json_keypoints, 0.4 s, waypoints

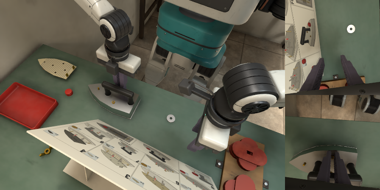R 400 -113 55, 4 0 -100, -5 100 0, 9. L 458 187 115, 0 -1 -100, -99 -14 0, 46. Base. Camera 666 118 580, -46 -24 -86, -52 85 4
{"right": {"points": [394.9, -113.6, 175.2, 400.7, -127.8, 55.2, 399.1, -98.4, 55.3]}, "left": {"points": [458.2, 188.0, 234.6, 425.7, 182.7, 114.6, 490.9, 191.7, 114.6]}, "base": [0.0, 0.0, 0.000]}

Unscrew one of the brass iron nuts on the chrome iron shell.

{"right": {"points": [396.3, -119.1, 175.2, 412.1, -135.5, 55.3, 389.5, -97.3, 55.3]}, "left": {"points": [458.0, 188.1, 234.3, 425.6, 182.9, 114.3, 490.7, 191.9, 114.3]}}
